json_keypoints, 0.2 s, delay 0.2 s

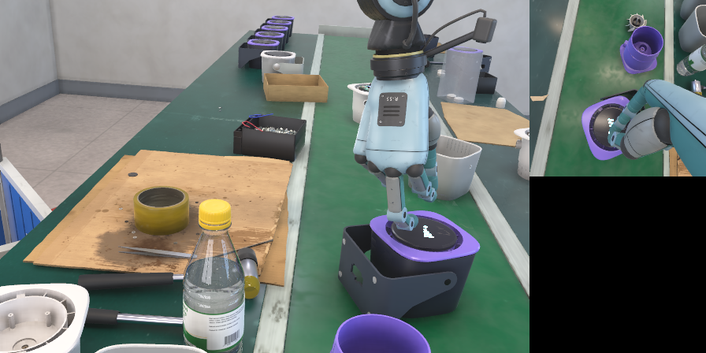R 673 585 165, -3 62 -79, 36 -73 -59, 14, tips 18 50 146, 20 61 149, 5 104 149, -12 51 67, -26 50 61. Camera 1038 7 448, -71 58 -40, 62 79 5
{"arm": {"points": [676.7, 510.7, 259.0, 666.8, 597.2, 174.7, 679.1, 572.2, 154.6], "thumb": [17.9, 50.4, 146.3], "index": [20.2, 61.5, 148.9], "middle": [5.4, 103.7, 148.7], "ring": [-11.9, 50.9, 66.8], "little": [-26.2, 49.6, 60.5]}}

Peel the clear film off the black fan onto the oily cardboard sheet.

{"arm": {"points": [676.8, 510.5, 259.0, 669.4, 592.1, 170.7, 676.7, 577.2, 158.7], "thumb": [25.8, 91.1, 122.3], "index": [28.2, 22.3, 123.9], "middle": [5.3, 103.6, 148.7], "ring": [-12.1, 51.1, 66.7], "little": [-25.4, 48.8, 61.2]}}
